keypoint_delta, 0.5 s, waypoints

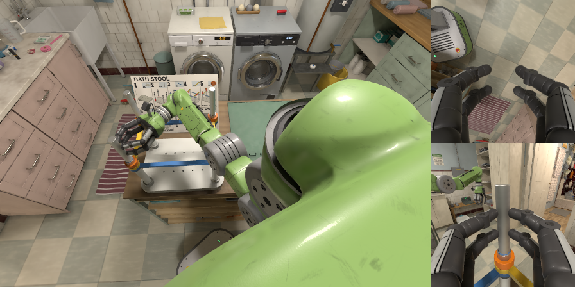R -289 478 299, -61 1 -79, -79 0 61, 14, tips 18 -14 147, 18 15 147, -18 16 147, -18 -15 146. L -530 637 -348, 0 100 0, -90 0 -43, 34, tips 18 25 146, 18 -25 146, -18 -25 147, -18 25 147. Base. Head -40 57. Camera 799, 0 84 54, 100 0 0

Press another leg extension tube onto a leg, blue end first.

R500501500513500489486500510t500490500i500510499m500508500r500492500 L500500500495501498503501502t500500500i500500500m500500500r500500500 B500500500
